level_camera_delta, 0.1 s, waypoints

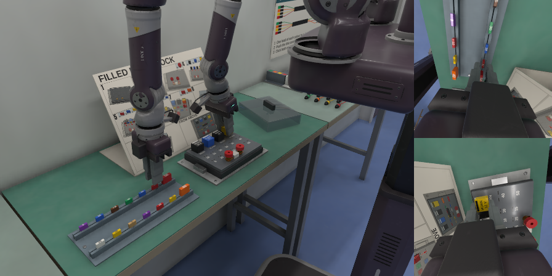R 62 491 932, 18 97 19, 73 -1 -68, 27. L -132 496 677, -1 100 0, -72 0 70, 16. Base. Camera 554, 0 49 87, 100 -1 0

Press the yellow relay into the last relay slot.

R500507500499500499473 L499500500500500500500 B500500500
